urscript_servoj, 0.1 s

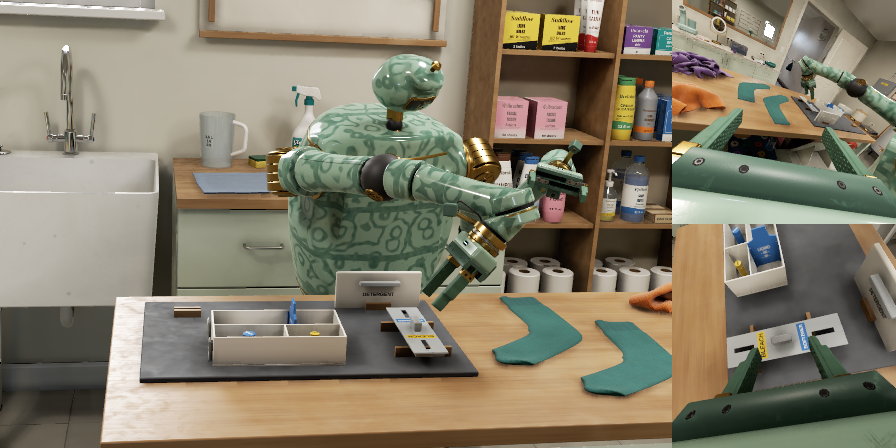R joints 119 -9 -129 26 -136 147 71, 650 -179 98, -18 -61 -77, -96 28 0, 66. L joints -21 20 88 142 -72 91 -55, 284 366 179, 79 -61 -7, -59 -78 19, 110. Torso joints 178. Base. Camera 2038 -1064 652, -87 43 -26, 43 90 5
servoj([2.0843, -0.1510, -2.2461, 0.4607, -2.3799, 2.5666, 1.2349]) # right
rq_move(102) # right
servoj([-0.3655, 0.3577, 1.5273, 2.4753, -1.2587, 1.5921, -0.9568]) # left
rq_move(0) # left
set_torso([0.178])
set_base([0.000, 0.000, 0.0000])

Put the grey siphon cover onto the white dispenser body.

servoj([2.0750, -0.1275, -2.2344, 0.4910, -2.3835, 2.5459, 1.2626]) # right
servoj([-0.3653, 0.3580, 1.5269, 2.4770, -1.2593, 1.5907, -0.9548]) # left
set_base([0.000, 0.000, 0.0003])
